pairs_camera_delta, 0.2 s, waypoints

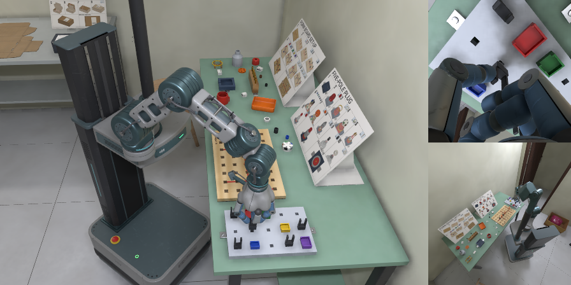R 126 245 1169, 0 75 66, 100 -4 5, 21, tips 0 -20 157, -15 0 129, 0 20 158, 23 0 97. Base. Camera 1042, 1 -75 -66

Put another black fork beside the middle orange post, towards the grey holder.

position x=+0 y=-40 z=-13 rotation rx=+0.0 ry=+0.0 rz=+0.0 grip=-15 thumb thumb_x=+0 thumb_y=+3 thumb_z=-1 index index_x=-2 index_y=+0 index_z=-2 middle middle_x=+0 middle_y=-5 middle_z=-2 ring ring_x=+1 ring_y=+0 ring_z=+2 | base forward=+0 left=+0 turn_left=+0.0
